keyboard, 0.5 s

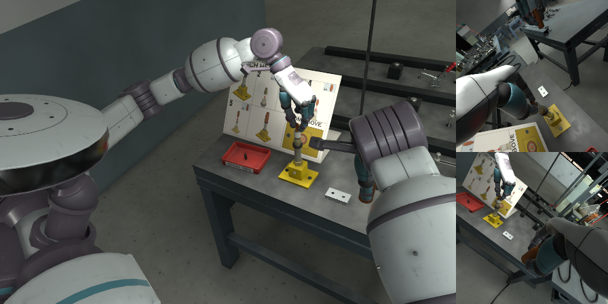R 212 549 496, 0 100 0, 46 0 89, 19, tips 22 38 153, 30 81 155, 6 75 155. L 118 631 842, -1 100 0, -72 0 70, 0, tips 21 -44 154, 24 -74 155, 9 -54 80. Camera 849, -9 64 76, 99 14 0

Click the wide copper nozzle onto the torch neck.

R> x15 L> a1 f1 s1 q49 z6 thumb 0 5 -1 index -1 -2 0 middle 0 1 12
